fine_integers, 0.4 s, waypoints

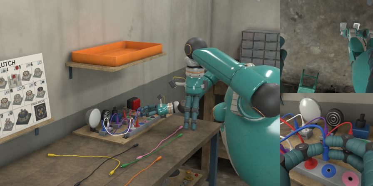R 597 -307 100, 97 17 -17, 17 -98 0, 3, tips 0 -12 130, 12 6 130, -12 9 131. L 232 371 325, 0 0 -100, 0 -100 0, 126, tips 0 75 145, 12 -74 147, -12 -74 147. Base. Camera 77 1616 752, 25 -93 -26, -97 -26 0
59683,-30690,10049,-23142,-2050,-19447,279,0,-1210,12970,1152,631,13048,-1151,928,13121,23237,37061,32519,31414,-13,21,12610,0,7514,14544,1152,-7402,14656,-1151,-7403,14656,0,0,0

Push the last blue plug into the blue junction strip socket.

59667,-31003,8136,-22508,-2181,-20302,0,0,396,11867,1152,-666,12241,-1152,-472,12220,23260,37030,32517,31415,-13,14,12610,0,7514,14544,1152,-7402,14656,-1151,-7403,14656,1,11,1
